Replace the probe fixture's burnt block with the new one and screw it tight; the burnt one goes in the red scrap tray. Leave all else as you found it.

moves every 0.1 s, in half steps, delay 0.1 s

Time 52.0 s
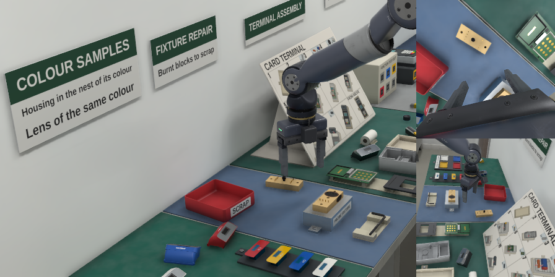C522 R549682624499600502588500547094e601571580

R543496409501430502500
R537498422501440502500
R528502444500458500500
R516516467499478498500
R509530484
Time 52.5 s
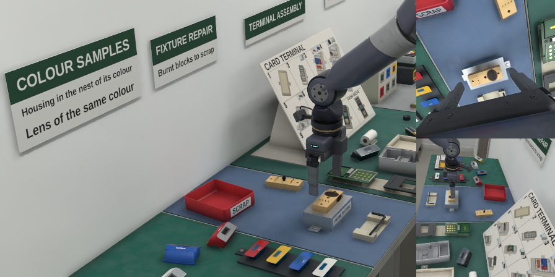C522 R557683606497600502557500582105e607564570

R504536494
R501532497
R500528500
R502524499
R503512501
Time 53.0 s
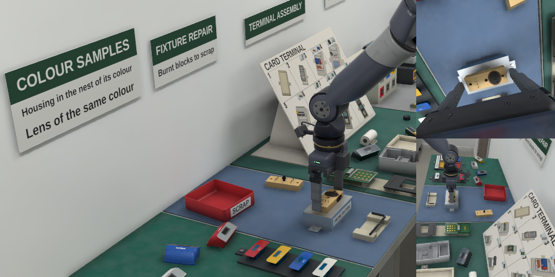C522 R557691605498600502557500582105e603567573

hold
R500500500
hold
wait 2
R502498499501500502460
R502498499501500502460
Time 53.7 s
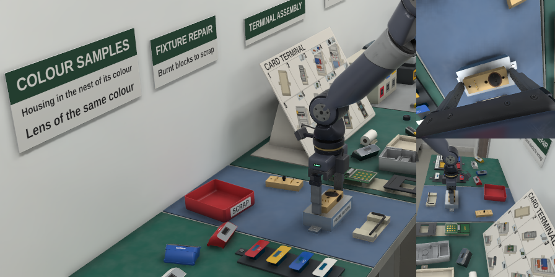C522 R557692605497600502557500582104e603567573

R502500499500500500460
R502500499500500500460
R500500500500500500490
R500500500500500500490
R500500500500500500490
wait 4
R500496500
R500492500
R500486500
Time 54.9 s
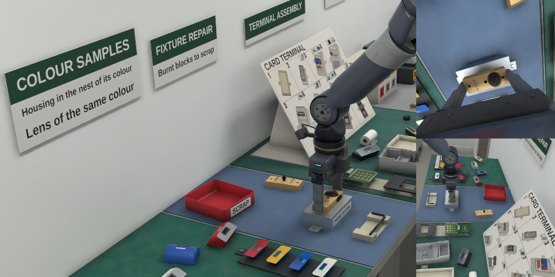C522 R558692605497600502557500582089e603567573

R500478500
R500474500
R500472500
R502466499
R502472499
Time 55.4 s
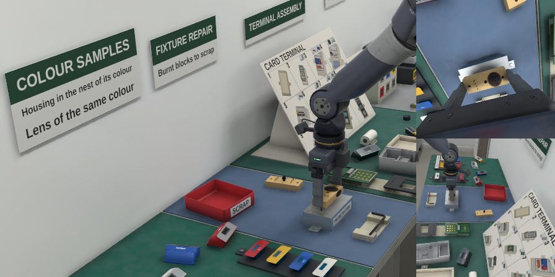C522 R557687605497600502557500582089e606564571

R502480499
R500486500
R491488503
R479488507500496500500
R458494514500486500500
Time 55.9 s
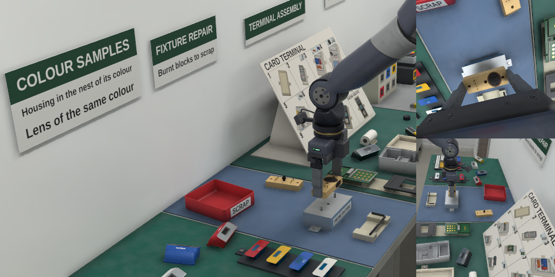C522 R556682606497600502557500582089e607564570

R436500524500478500500
R417504530498470501500
R404502535498462501500
R400502536501460502500
R398502536501460502500
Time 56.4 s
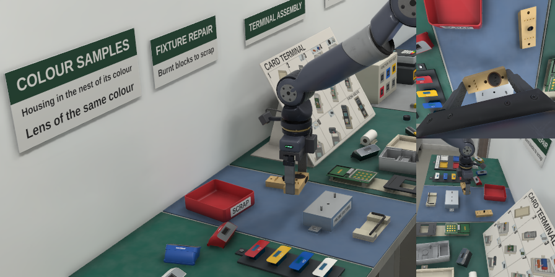C522 R535682613497600501532500595089e593575577

R398504536501460502500
R398502536501460502500
R398502536501460502500
R402502535501464502500
R417502530501474502500
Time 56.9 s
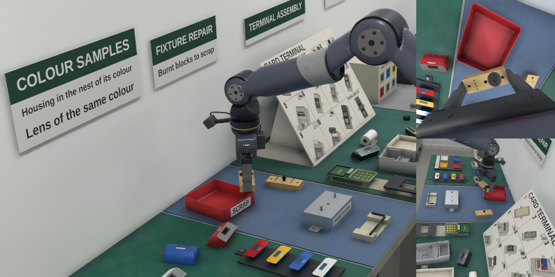C522 R507684623497600499495501600089e576598584

R436504524501484502500
R462512513501492502500
R483520506
R494512502
R501504502
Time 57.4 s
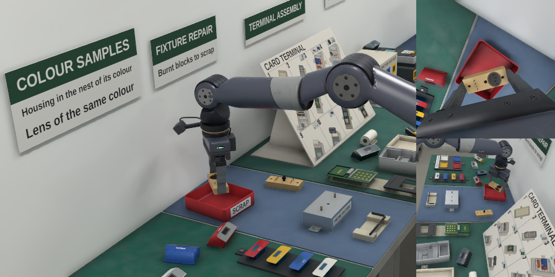C522 R494688627497600499484500599089e569614587

hold
hold
hold
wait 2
R503510497
R505524496
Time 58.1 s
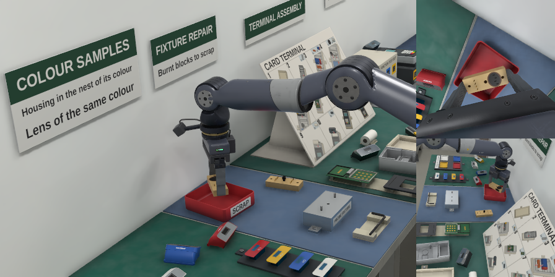C522 R495689627497600499484500599089e569614587

R503536497
R504540499
R502532499
R502520499
R502514499
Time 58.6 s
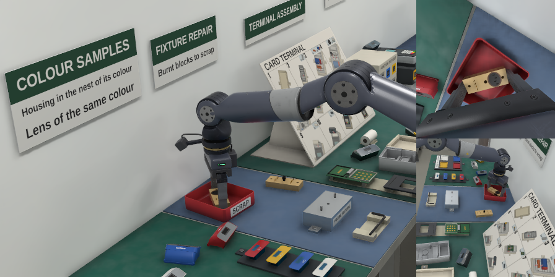C522 R495698627497600499484500599089e568617587

R502512499
hold
hold
R502500499500500500510
R502500499500500500508
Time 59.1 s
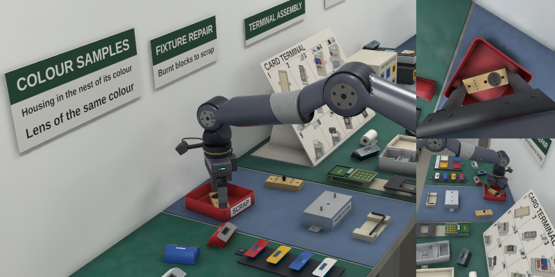C522 R495700627497600500484500599092e568618587

hold
hold
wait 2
R503492501
R503484501
R502472499
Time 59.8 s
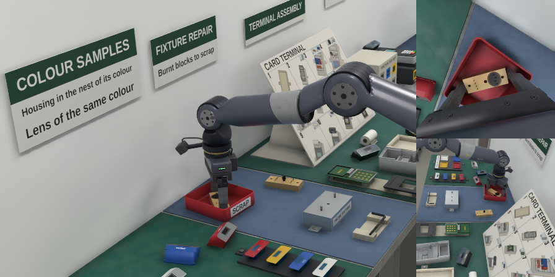C522 R495698627497600499484500599097e568617587

R502466499
R502462499
R502460499500500500460
R504462501500500500460
R512466504500500500460
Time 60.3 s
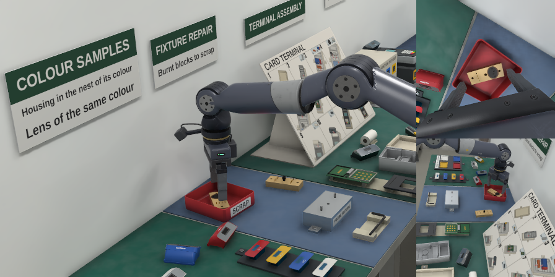C522 R495689627497600499484500599086e570613586

R530478515500506500466
R549490526500512500500
R570498538499524498500
R585498545499534498500
R595498550501538497500
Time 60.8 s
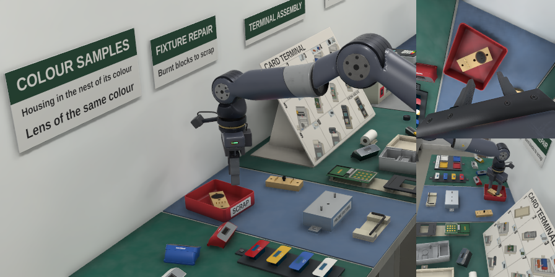C522 R510686635497600500501500600052e578600590

R593498549501538497500
R593498551499540498500
R587500545499538498500
R571504535499536498500
R551510525499532498500
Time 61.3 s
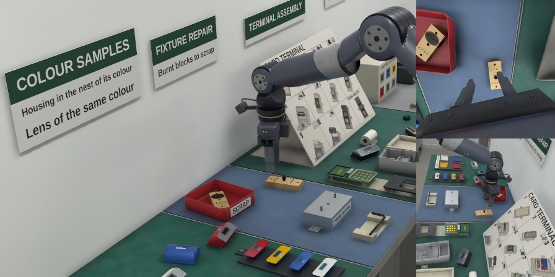C522 R533687648499600500537500593052e590591595

R528520514499522498500
R513526506501512497500
R503516501
R501504497500500500500
hold
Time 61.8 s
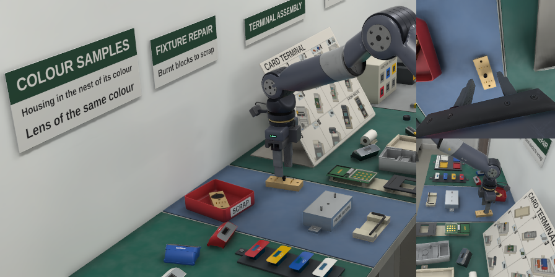C522 R537691650500600500547500588052e590592597

hold
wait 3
R502510499
R502524499
R502532499
R502534499
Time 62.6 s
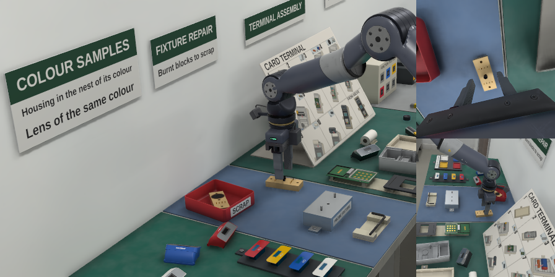C522 R537695650500600500547500588052e589594598

R502528499
R502520499
R502510499
hold
hold
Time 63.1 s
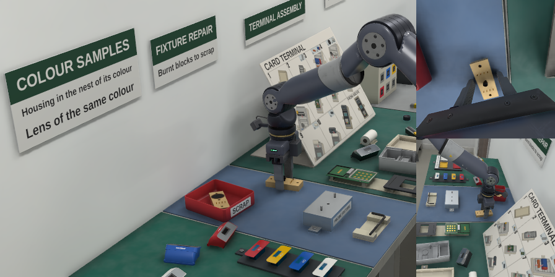C522 R537701650500600500547500589052e588597599

hold
R502498499500500500460
R502498499500500500460
R502498499500500500460
R501498497500500500462
hold
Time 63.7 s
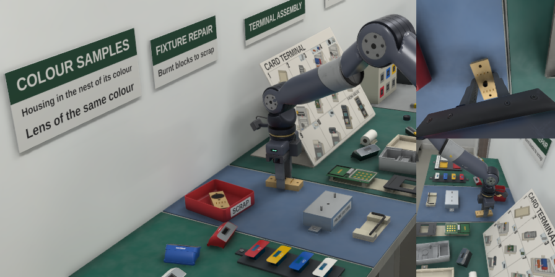C522 R537701650500600500547500588035e588597599

hold
R502498499
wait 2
R502484499
R502466499
R502448499
R501440497500498500500
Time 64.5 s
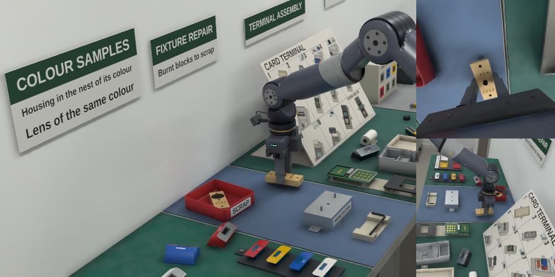C522 R537694650500600500547500589035e590594598

R504440492500488500500
R509448482500474500500
R519468464500452500500
R526484445500432500500
R535494427498424501500
